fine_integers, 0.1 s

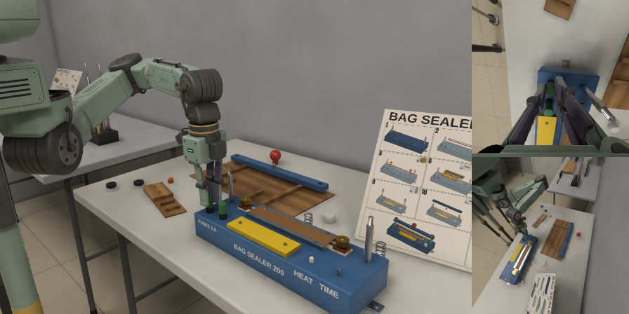R 489 -185 99, 0 0 -100, 100 9 0, 15. Base. Camera 17 -796 462, 64 69 -33, 73 -69 -4
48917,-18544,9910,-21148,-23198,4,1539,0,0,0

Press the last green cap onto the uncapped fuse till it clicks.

48880,-18619,10211,-21148,-23198,4,3039,9,0,-1
